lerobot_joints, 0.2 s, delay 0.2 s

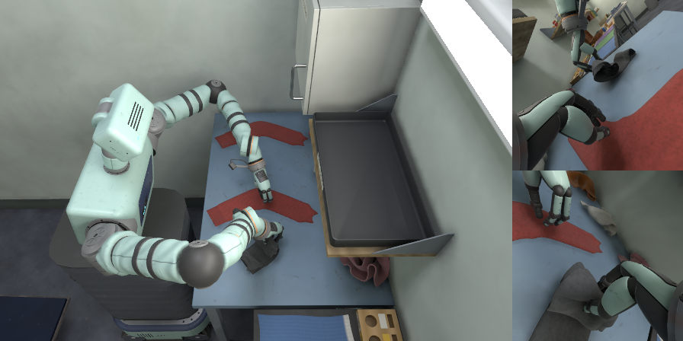R joints 126 51 -123 116 70 -42 97, 512 -81 55, -8 -3 -100, 91 40 -8, 8, tips 12 20 105, 18 40 105, 3 42 107. L joints 73 67 -68 118 82 -43 23, 491 93 40, 7 -12 -99, -48 86 -14, 9, tips 13 -29 104, 18 -50 105, 3 -50 105. Torso joints 167. Base. Camera 485 -621 1072, -2 63 -77, 100 0 -2
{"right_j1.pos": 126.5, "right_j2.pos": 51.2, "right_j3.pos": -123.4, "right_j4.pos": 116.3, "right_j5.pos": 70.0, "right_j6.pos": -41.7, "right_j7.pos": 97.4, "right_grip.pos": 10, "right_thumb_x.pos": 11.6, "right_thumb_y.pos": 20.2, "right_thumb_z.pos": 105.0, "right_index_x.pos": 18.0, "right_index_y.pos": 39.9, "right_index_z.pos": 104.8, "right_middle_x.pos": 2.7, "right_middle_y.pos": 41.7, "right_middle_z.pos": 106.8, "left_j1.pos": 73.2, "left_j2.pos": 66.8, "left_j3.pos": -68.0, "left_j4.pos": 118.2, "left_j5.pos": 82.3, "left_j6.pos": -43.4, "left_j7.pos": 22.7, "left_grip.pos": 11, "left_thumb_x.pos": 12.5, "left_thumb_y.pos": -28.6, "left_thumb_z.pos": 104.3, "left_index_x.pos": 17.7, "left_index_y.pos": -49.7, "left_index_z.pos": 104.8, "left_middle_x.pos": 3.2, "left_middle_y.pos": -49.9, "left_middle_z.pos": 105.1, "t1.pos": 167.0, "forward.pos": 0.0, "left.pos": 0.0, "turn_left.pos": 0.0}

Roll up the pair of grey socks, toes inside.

{"right_j1.pos": 124.6, "right_j2.pos": 61.0, "right_j3.pos": -117.5, "right_j4.pos": 126.6, "right_j5.pos": 52.6, "right_j6.pos": -48.9, "right_j7.pos": 109.3, "right_grip.pos": 1, "right_thumb_x.pos": 17.5, "right_thumb_y.pos": 62.7, "right_thumb_z.pos": 84.5, "right_index_x.pos": 14.1, "right_index_y.pos": 15.3, "right_index_z.pos": 90.0, "right_middle_x.pos": 5.3, "right_middle_y.pos": 25.8, "right_middle_z.pos": 97.1, "left_j1.pos": 73.2, "left_j2.pos": 66.8, "left_j3.pos": -68.1, "left_j4.pos": 118.2, "left_j5.pos": 82.3, "left_j6.pos": -43.5, "left_j7.pos": 22.7, "left_grip.pos": 11, "left_thumb_x.pos": 12.6, "left_thumb_y.pos": -28.4, "left_thumb_z.pos": 104.4, "left_index_x.pos": 17.7, "left_index_y.pos": -49.8, "left_index_z.pos": 104.8, "left_middle_x.pos": 3.2, "left_middle_y.pos": -49.9, "left_middle_z.pos": 105.1, "t1.pos": 167.1, "forward.pos": -0.1, "left.pos": 0.0, "turn_left.pos": 0.0}
